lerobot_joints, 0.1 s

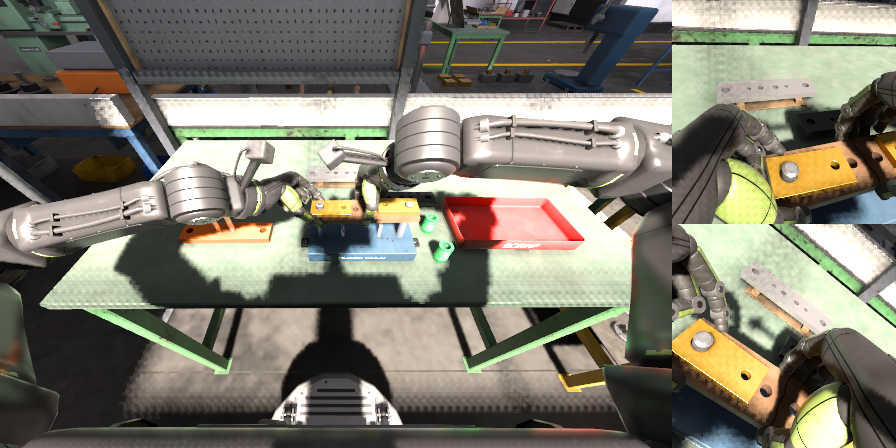R joints 104 36 -87 124 69 -85 87, 430 -57 118, -1 9 -100, 100 8 0, 51, tips 16 16 124, 21 83 125, 4 82 126, -12 81 121, -27 78 109. L joints 82 53 -77 132 54 -55 104, 432 34 115, 1 -70 -71, -100 -1 0, 34, tips 14 -13 125, 13 -80 125, 6 -45 63, -10 -43 56, -22 -42 51. Torso joints 320. Base. Head 0 48. Camera 103 0 436, 67 0 -74, 0 -100 0
{"right_j1.pos": 103.5, "right_j2.pos": 36.0, "right_j3.pos": -86.8, "right_j4.pos": 124.0, "right_j5.pos": 69.0, "right_j6.pos": -84.6, "right_j7.pos": 86.6, "right_grip.pos": 53, "right_thumb_x.pos": 15.6, "right_thumb_y.pos": 15.9, "right_thumb_z.pos": 124.4, "right_index_x.pos": 21.0, "right_index_y.pos": 82.5, "right_index_z.pos": 125.2, "right_middle_x.pos": 3.7, "right_middle_y.pos": 81.8, "right_middle_z.pos": 125.5, "right_ring_x.pos": -12.3, "right_ring_y.pos": 81.0, "right_ring_z.pos": 121.3, "right_little_x.pos": -27.1, "right_little_y.pos": 78.2, "right_little_z.pos": 109.2, "left_j1.pos": 82.2, "left_j2.pos": 53.0, "left_j3.pos": -77.3, "left_j4.pos": 132.0, "left_j5.pos": 54.1, "left_j6.pos": -54.5, "left_j7.pos": 104.5, "left_grip.pos": 35, "left_thumb_x.pos": 14.4, "left_thumb_y.pos": -13.4, "left_thumb_z.pos": 124.6, "left_index_x.pos": 13.4, "left_index_y.pos": -79.7, "left_index_z.pos": 125.1, "left_middle_x.pos": 6.1, "left_middle_y.pos": -44.7, "left_middle_z.pos": 62.8, "left_ring_x.pos": -10.3, "left_ring_y.pos": -43.3, "left_ring_z.pos": 56.0, "left_little_x.pos": -22.0, "left_little_y.pos": -41.8, "left_little_z.pos": 50.6, "t1.pos": 319.6, "forward.pos": 0.0, "left.pos": 0.0, "turn_left.pos": 0.0, "pan.pos": 0.1, "tilt.pos": 47.9}

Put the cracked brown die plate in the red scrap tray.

{"right_j1.pos": 104.8, "right_j2.pos": 35.8, "right_j3.pos": -85.9, "right_j4.pos": 123.4, "right_j5.pos": 70.6, "right_j6.pos": -85.3, "right_j7.pos": 86.0, "right_grip.pos": 38, "right_thumb_x.pos": 20.4, "right_thumb_y.pos": 66.2, "right_thumb_z.pos": 103.0, "right_index_x.pos": 20.5, "right_index_y.pos": 53.2, "right_index_z.pos": 118.3, "right_middle_x.pos": 4.1, "right_middle_y.pos": 63.6, "right_middle_z.pos": 120.9, "right_ring_x.pos": -12.6, "right_ring_y.pos": 74.3, "right_ring_z.pos": 120.4, "right_little_x.pos": -27.2, "right_little_y.pos": 78.0, "right_little_z.pos": 109.2, "left_j1.pos": 83.1, "left_j2.pos": 52.9, "left_j3.pos": -76.9, "left_j4.pos": 132.2, "left_j5.pos": 55.1, "left_j6.pos": -55.3, "left_j7.pos": 104.7, "left_grip.pos": 19, "left_thumb_x.pos": 16.4, "left_thumb_y.pos": -48.5, "left_thumb_z.pos": 115.6, "left_index_x.pos": 18.7, "left_index_y.pos": -44.8, "left_index_z.pos": 115.3, "left_middle_x.pos": 6.1, "left_middle_y.pos": -44.7, "left_middle_z.pos": 62.7, "left_ring_x.pos": -10.6, "left_ring_y.pos": -42.8, "left_ring_z.pos": 55.7, "left_little_x.pos": -21.6, "left_little_y.pos": -41.8, "left_little_z.pos": 50.5, "t1.pos": 319.2, "forward.pos": -0.1, "left.pos": 0.2, "turn_left.pos": 0.0, "pan.pos": 0.0, "tilt.pos": 47.8}
